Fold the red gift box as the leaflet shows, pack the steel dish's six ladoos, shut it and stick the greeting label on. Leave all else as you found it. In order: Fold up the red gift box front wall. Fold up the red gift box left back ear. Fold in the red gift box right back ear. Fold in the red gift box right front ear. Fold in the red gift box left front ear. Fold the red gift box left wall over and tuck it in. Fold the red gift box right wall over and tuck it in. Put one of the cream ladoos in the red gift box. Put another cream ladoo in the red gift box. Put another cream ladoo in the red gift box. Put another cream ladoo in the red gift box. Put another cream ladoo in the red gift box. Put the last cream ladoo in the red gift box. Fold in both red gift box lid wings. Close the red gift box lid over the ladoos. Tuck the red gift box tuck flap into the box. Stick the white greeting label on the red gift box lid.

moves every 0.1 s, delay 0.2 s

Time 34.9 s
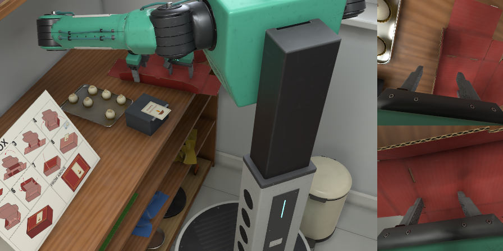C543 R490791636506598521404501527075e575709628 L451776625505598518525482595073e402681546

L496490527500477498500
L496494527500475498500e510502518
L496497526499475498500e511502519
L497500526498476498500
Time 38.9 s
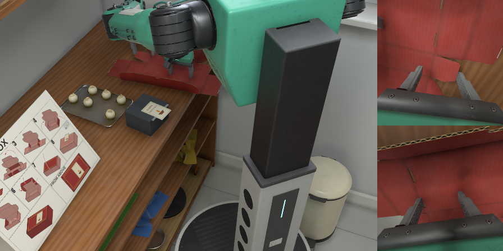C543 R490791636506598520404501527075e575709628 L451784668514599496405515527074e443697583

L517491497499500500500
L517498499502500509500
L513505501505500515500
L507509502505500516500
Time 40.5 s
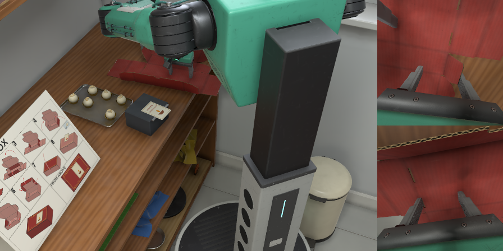C543 R490791636506598520404501527075e575709628 L460782668501600500404501527073e439694583

L500500500500500500460
L500501500500500500460
L500500500500500500469
hold
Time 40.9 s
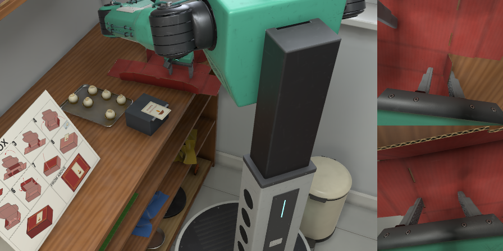C543 R490791636506598520404501527075e575709628 L460782668500600500404500527021e439694583

R502512499500500501500
L509501497
L507501498
L504501498
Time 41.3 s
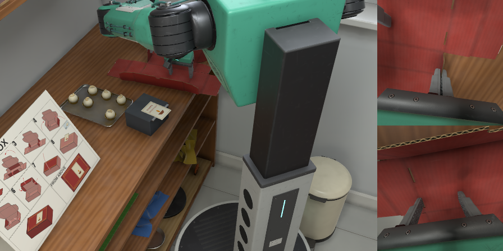C543 R490791636506598520404501527075e575709628 L457782668498600501404498527001e439693583

L501501499
L498501500
R502512499 L497501500499500498500
hold
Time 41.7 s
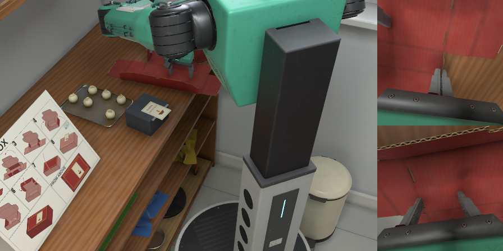C543 R490791636506598520404501527075e575709628 L457782668499600501404499528001e439693583

L498501500
hold
hold
L499501500500499501508
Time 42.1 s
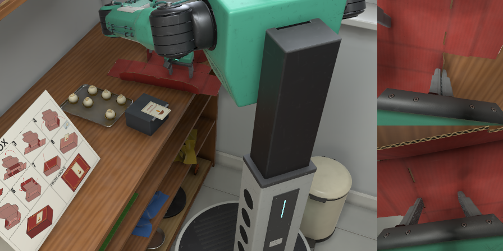C543 R490791636506598520404501527075e575709628 L457782669501600500404501528001e440694583

L498501500501499501500
L498499497502500500500
L497497494504500500500
L495495489505500499500e477495487
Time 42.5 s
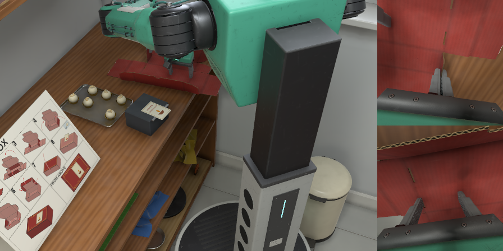C543 R490791636506598520404501527075e575709628 L457782669501600500404501528002e440694583

L494493485506500499508
L493494481507500498500
L493496479508500498500
L493500477508500498500
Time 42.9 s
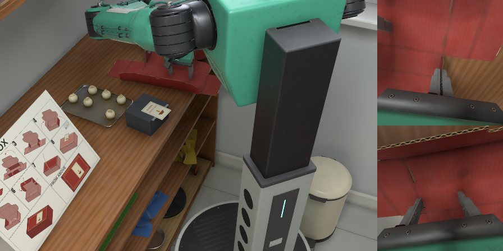C543 R490791636506598520403501526075e575709628 L455780665503600509404500527002e430692577

L494503477508500498500
L494507478509501498500
L494511480509501498500
L495514481509500498500
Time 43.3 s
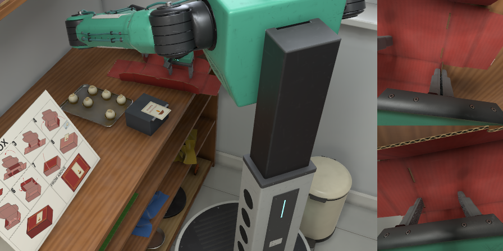C543 R490791636506598520403501526075e575709628 L453779656506597523404500527002e417692564

L496516483508500498500
L497517486508501498500
L498516489507501499500
L499511493
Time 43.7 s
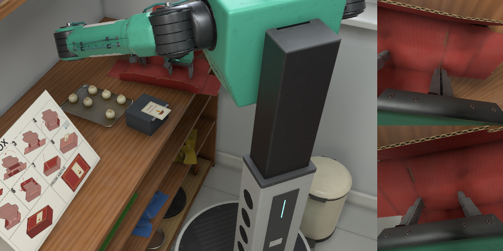C543 R490791636506598520403501526075e575709628 L450785649511592538404500527002e410696550

L500505496501500500500
hold
hold
L501503499499500501506
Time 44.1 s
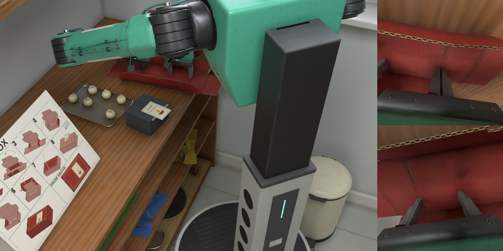C543 R490791636506598520403501526075e575709628 L450787647512590541404500527002e409698548

L501505499
L501507499
L500508499
L501511500e504502506
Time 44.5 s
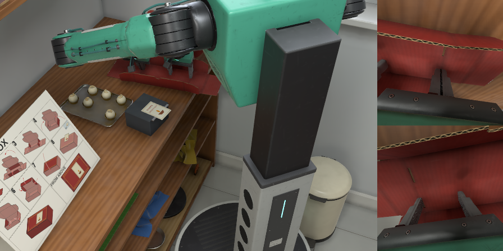C543 R490791636506598520403501526075e575709628 L450788647512590542404500527002e409698547

L501513500
L501511501
hold
hold
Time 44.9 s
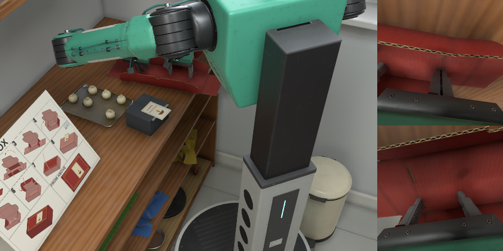C543 R490791636506598521403500526075e575709628 L450789647512590542404500527002e410698548

R502497498499502501535 L501511501499500500490
R506483496e510492509
R522479492499501503500
R541486486498500504500 L501511501499500501500
R552494483497500504500
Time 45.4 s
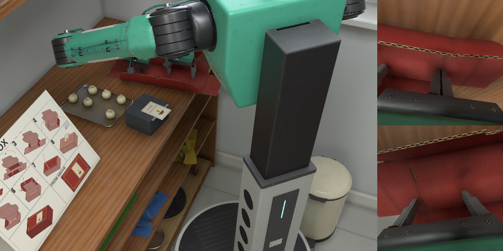C543 R491789635506598520404500527104e576708629 L450789647512590541404501527001e409698548

R554497482497500504500e557500508
R553498482497500504500
R552498483497499503500
R551498490496499504500
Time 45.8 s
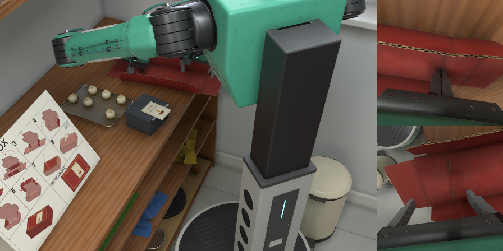C543 R510784628500599517404495527110e599708634 L450789647512590541404500527001e409698548

R548499502495500504500e556490498
R537501523494500504500e545484500
R522503539494500504500e531484501
R503505539496500505500e511491502
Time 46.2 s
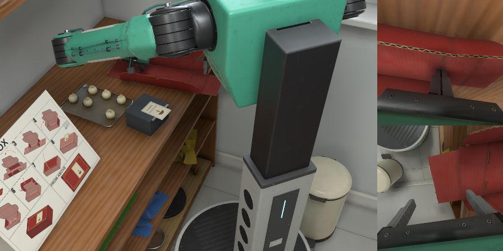C543 R531783624494599511404491527110e623706634 L450789647512590541404500527001e409698548

R488506526501500504500
R482505503508499503500
R483504485514499502500
R484503477517500499500
